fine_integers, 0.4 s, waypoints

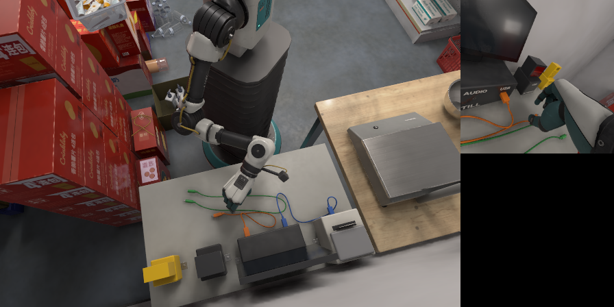R 321 -522 960, 7 -34 -94, -6 -94 33, 13, tips 15 27 125, 15 67 125, 7 43 74, -10 40 66, -21 39 59. Base. Camera 412 -649 1844, -23 29 -93, 82 58 -3
32110,-52202,96015,27954,-718,1111,1260,1493,2735,12491,1501,6659,12535,656,4332,7398,-1019,3997,6580,-2112,3942,5904,0,0,0

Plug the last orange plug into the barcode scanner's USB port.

31715,-52390,95759,27612,2275,-2000,1292,1500,2709,12481,1522,6631,12526,650,4342,7419,-1022,3998,6575,-2153,3951,5876,0,1,1
